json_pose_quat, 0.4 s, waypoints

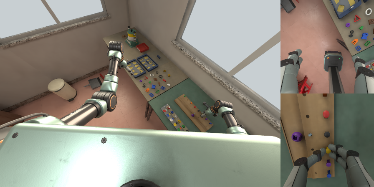R 367 -540 34, 3 -4 -100, 58 -82 5, 6, tips 0 -12 146, 12 11 146, -12 11 147. L 599 164 261, 0 0 -100, 0 -100 0, 126, tips 0 75 145, 12 -74 147, -12 -74 147. Base. Camera 118 1 852, 47 3 -88, 5 -100 0
{"right": {"position": [0.367, -0.540, 0.034], "rotation": [0.024, 0.953, 0.302, 0.009], "gripper": 0.006, "thumb": [0.000, -0.012, 0.146], "index": [0.012, 0.011, 0.146], "middle": [-0.012, 0.011, 0.147]}, "left": {"position": [0.599, 0.164, 0.261], "rotation": [0.001, -1.000, 0.000, 0.001], "gripper": 0.126, "thumb": [0.000, 0.075, 0.145], "index": [0.012, -0.074, 0.147], "middle": [-0.012, -0.074, 0.147]}, "base": [0.000, 0.000, 0.000]}

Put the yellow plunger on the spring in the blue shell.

{"right": {"position": [0.367, -0.533, 0.059], "gripper": 0.003, "thumb": [0.000, -0.010, 0.145], "index": [0.012, 0.010, 0.146], "middle": [-0.012, 0.009, 0.146]}, "left": {"position": [0.598, 0.164, 0.262], "rotation": [0.000, -1.000, 0.000, 0.001]}}
